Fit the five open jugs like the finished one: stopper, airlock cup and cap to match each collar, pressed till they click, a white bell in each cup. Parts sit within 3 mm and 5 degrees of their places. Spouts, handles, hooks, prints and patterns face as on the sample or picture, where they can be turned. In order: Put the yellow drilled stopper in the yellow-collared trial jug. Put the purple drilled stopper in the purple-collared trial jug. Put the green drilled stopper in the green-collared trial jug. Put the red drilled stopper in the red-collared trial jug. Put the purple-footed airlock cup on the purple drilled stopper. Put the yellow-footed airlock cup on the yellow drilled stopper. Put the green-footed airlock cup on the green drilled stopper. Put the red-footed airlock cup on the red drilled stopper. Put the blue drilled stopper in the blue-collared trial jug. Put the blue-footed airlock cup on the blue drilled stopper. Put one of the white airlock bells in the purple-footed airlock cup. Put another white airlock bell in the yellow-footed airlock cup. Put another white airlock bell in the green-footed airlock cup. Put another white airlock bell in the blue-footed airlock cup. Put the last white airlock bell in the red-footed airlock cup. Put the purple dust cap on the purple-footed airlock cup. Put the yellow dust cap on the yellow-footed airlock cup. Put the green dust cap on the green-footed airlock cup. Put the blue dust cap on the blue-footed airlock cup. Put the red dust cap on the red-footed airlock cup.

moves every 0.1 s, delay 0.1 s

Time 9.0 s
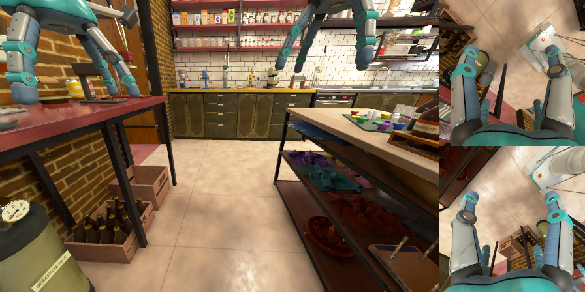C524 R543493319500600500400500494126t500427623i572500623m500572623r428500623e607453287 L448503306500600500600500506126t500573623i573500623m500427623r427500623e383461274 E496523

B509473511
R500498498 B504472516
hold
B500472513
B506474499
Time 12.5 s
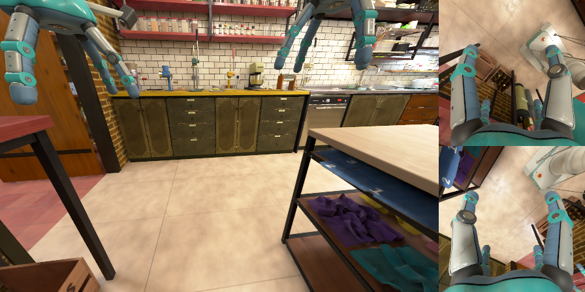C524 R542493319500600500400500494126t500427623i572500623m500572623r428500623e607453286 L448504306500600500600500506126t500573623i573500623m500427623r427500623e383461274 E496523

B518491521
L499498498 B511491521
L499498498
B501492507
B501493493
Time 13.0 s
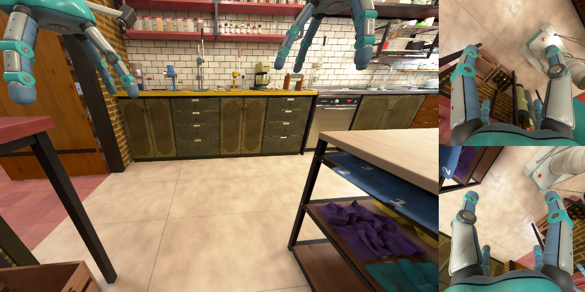C524 R542493319500600500400500494126t500427623i572500623m500572623r428500623e607453287 L448503306500600500600500506126t500573623i573500623m500427623r427500623e383461276 E496523

R501499500 B501493482
B500493473
R501498498 L501498499 B500492465
B500491460
R501499500 B500489455
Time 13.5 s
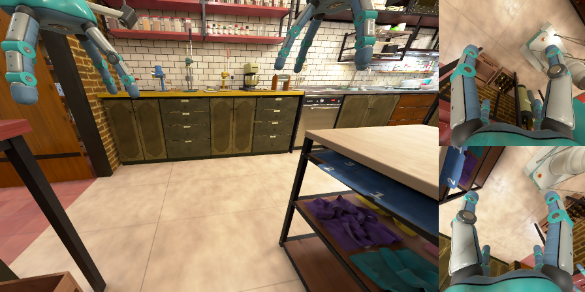C523 R543493319500600501400500494126t500427623i572500623m500572623r428500623e606453290 L448503306500600500600500506126t500573623i573500623m500427623r427500623e383461275 E496523

B500488449
R501499499 B501486445
L501499499 B501484442
B501482438
B501480433
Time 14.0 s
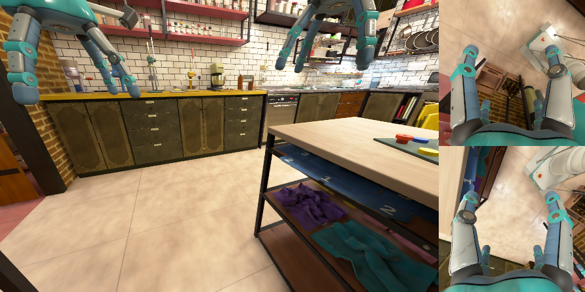C523 R543493319500600500400500494126t500427623i572500623m500572623r428500623e605453290 L448503306500600500600500506126t500573623i573500623m500427623r427500623e382461274 E496523

B503478428
R501499500 L501499501 B504476423
B505474425
L500499500 B504471428
B504468431
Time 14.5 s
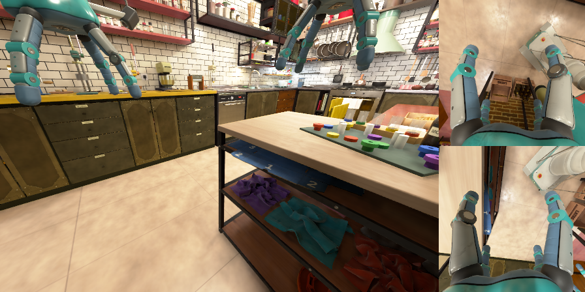C523 R543493319500600500400500494126t500427623i572500623m500572623r428500623e605453291 L449503306500600500600500505126t500573623i573500623m500427623r427500623e382461272 E496523

B504465429
B505463427
B505460435
B504457439
B503454442
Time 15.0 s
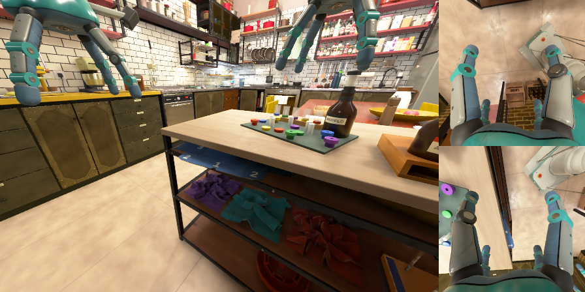C523 R543493319500600500400500494126t500427623i572500623m500572623r428500623e605453291 L449503306500600500600500506126t500573623i573500623m500427623r427500623e382461272 E496523

B502451444
B502448445
R500499500 B502446449
B502443452
B501441456
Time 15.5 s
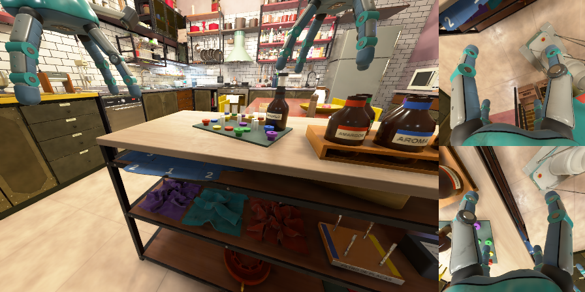C523 R543493319500600500400500494126t500427623i572500623m500572623r428500623e605453290 L449503306500600500600500506126t500573623i573500623m500427623r427500623e382461273 E496523

B501438461
B500436467
B500434472
L500499499 B499432478
B499430485
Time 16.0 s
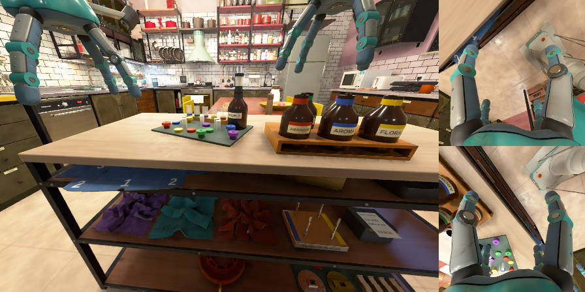C523 R543493319500600500400500494126t500427623i572500623m500572623r428500623e606453289 L449503306500600500600500506126t500573623i573500623m500427623r427500623e383461274 E496523

B498428490
B497427496
B496425502
R499498498 B496425501
hold
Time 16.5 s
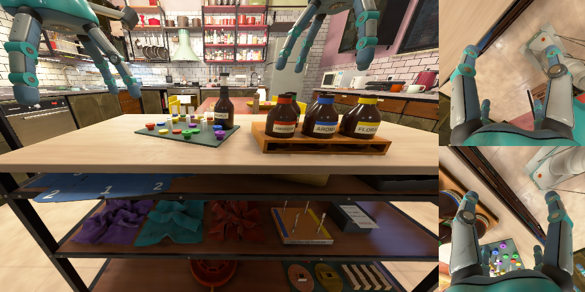C523 R543493319500600500400500494126t500427623i572500623m500572623r428500623e607453288 L449503306500600500600500506126t500573623i573500623m500427623r427500623e384461276 E496523

hold
hold
hold
hold
hold
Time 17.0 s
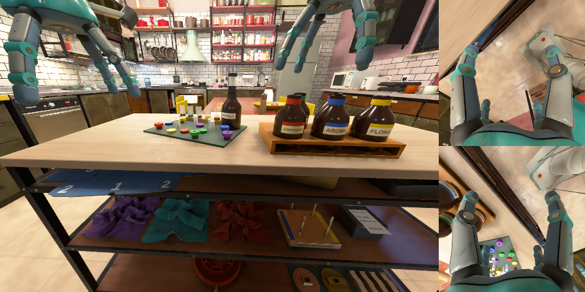C523 R543493319500600500400500494126t500427623i572500623m500572623r428500623e606453290 L449503306500600500600500506126t500573623i573500623m500427623r427500623e383461275 E496523

hold
hold
L497498497
R499497497
R502497499 L502498499 B502501491
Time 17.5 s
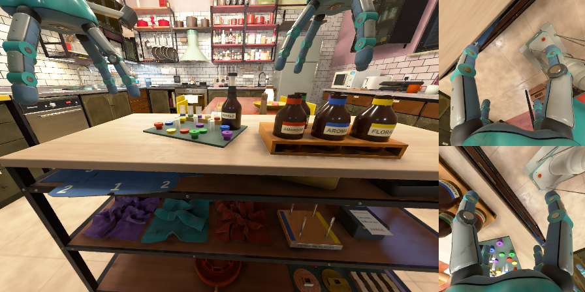C523 R543493319500600500400500494126t500427623i572500623m500572623r428500623e608453288 L448503306500600500600500506126t500573623i573500623m500427623r427500623e384461277 E496523

R504494499e502504501 L505493502e503500503
R499488502e499505504 L500486504e502495502
R500476497501500500500e499500504 L500478499500501500500e504491502
R504470493e497494503 L503469494501500501500e503485501
R498477500500500500500e495493504 L499477498e501486500
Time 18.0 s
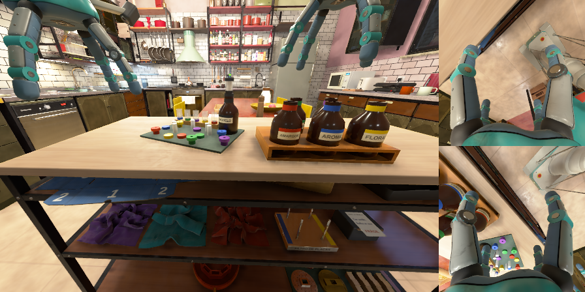C523 R544492319500600501400500494126t500427623i572500623m500572623r428500623e607460289 L449502306499600501600501505126t500573623i573500623m500427623r427500623e384465278 E496523

R495482504e494492504 L496482501e498486498
R498479501e495491503 L499479499e500485499
R501480498e496494502 L501480497e500487500
R500488498e497498502 L500488498e500493501
Re500502501
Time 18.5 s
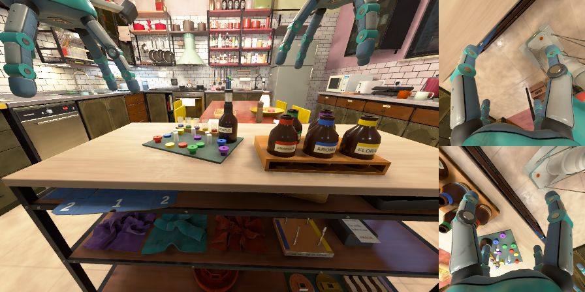C523 R543492319500600501400500494126t500427623i572500623m500572623r428500623e604465291 L448502306499600500600501505126t500573623i573500623m500427623r427500623e385467277 E496523

R500500500500499500500 L500500500
hold
R500498499500500500500
hold
R500498498 B500499498
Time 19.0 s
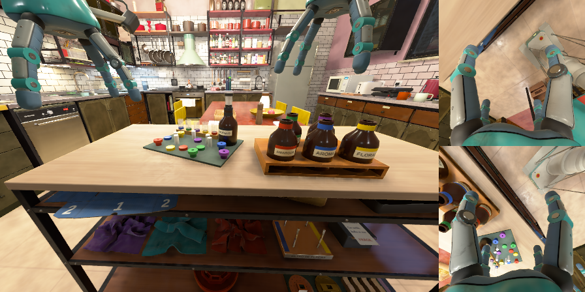C524 R543494319500600500400500494126t500427623i572500623m500572623r428500623e604468291 L448505306499600500600501505126t500573623i573500623m500427623r427500623e385469277 E496523

B501499488
B502499472
R502498499 L502498500 B503499457
B504497446
B505495437
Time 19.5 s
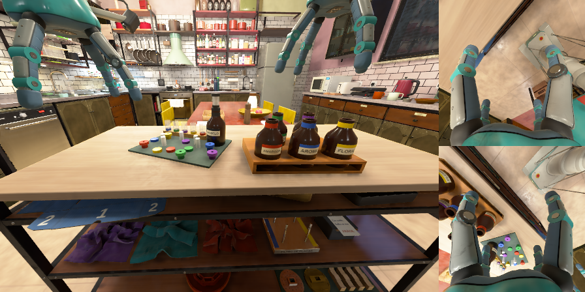C523 R543494319500600501400500494126t500427623i572500623m500572623r428500623e603468293 L449504306499600500600501505126t500573623i573500623m500427623r427500623e384469275 E496523

B506493433
R501499500 L501499500 B506491433
R501499500500501500500 B505488437
B505486440
R500499499500500500500 B505483446
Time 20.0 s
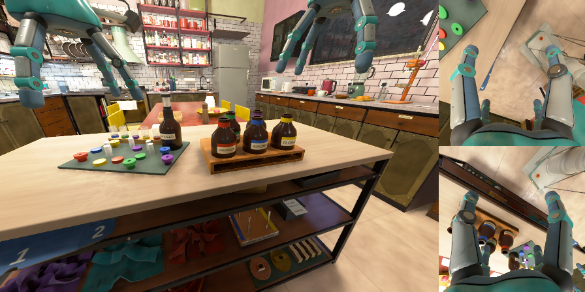C523 R543494319500600500400500495126t500427623i572500623m500572623r428500623e603468293 L449504306499600500600501505126t500573623i573500623m500427623r427500623e384469274 E496523

R500499500 B505481455
B505479466
B504478479
L499498498 B504477489
R499498498 B507476486
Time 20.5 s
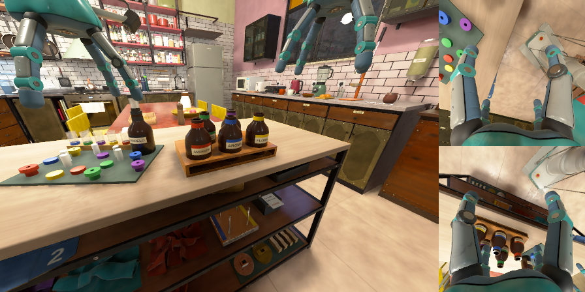C524 R543494319500600500400500494126t500427623i572500623m500572623r428500623e604468291 L449504306499600500600501505126t500573623i573500623m500427623r427500623e386468277 E496523

B513476475
B518475473
B523475469
B527474461
R501498500 L501499500 B531472455
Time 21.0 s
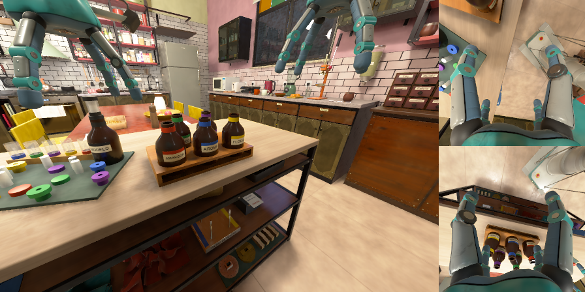C523 R543494319500600501400500494126t500427623i572500623m500572623r428500623e603468292 L449504306499600500600501505126t500573623i573500623m500427623r427500623e384469274 E496523

B533470449
B534469446
R500499499 B533467449
B531465454
B528463461
